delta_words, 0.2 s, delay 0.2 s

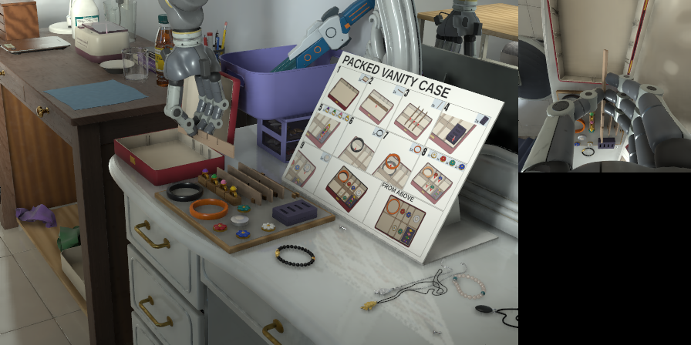R -124 499 1438, 7 100 2, 81 -7 59, 0, tips 0 -12 175, 30 9 178, 0 9 177, -30 10 178. Camera 613, 1 39 92, 100 -2 0

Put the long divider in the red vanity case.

R left 59 up 3 away 70 tipaway 1 ccw 1 tipright 3t500518492i500490495m500491496r500491496
